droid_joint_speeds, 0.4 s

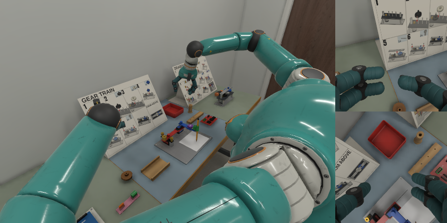R joints 112 68 -86 106 -93 82 19, 529 -209 222, 32 -12 -94, -69 -70 -15, 60, tips 0 -39 145, 12 38 147, -12 38 147. L joints 56 92 -35 127 -112 49 -50, 518 260 231, 70 -29 -65, -39 -92 0, 17, tips 0 18 129, 12 -17 131, -12 -16 130. Torso joints 464. Base. Camera 35 473 589, 57 -64 -51, -75 -66 -2

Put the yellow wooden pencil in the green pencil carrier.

[-0.15, 0.40, 0.09, 0.16, -0.43, -0.61, -1.27, 0.52, 0.000, 0.000, 0.000, 0.000, 0.000, 0.000, 0.000, 0.000, 0.000, 0.00, 0.00, 0.00, 0.00, 0.00, 0.00, 0.00, 0.86, 0.000, 0.000, 0.000, 0.000, 0.000, 0.000, 0.000, 0.000, 0.000, 0.000, 0.000, 0.000, 0.000]
